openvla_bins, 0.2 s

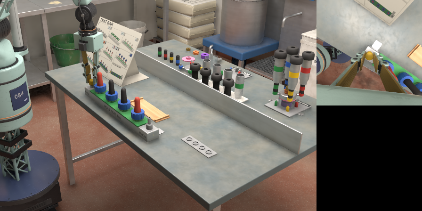R -335 -135 2053, 0 88 47, 88 22 -41, 32. Base. Camera 939, 0 -88 -47

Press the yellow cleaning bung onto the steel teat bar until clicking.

128 129 128 128 128 128 31 128 128 128
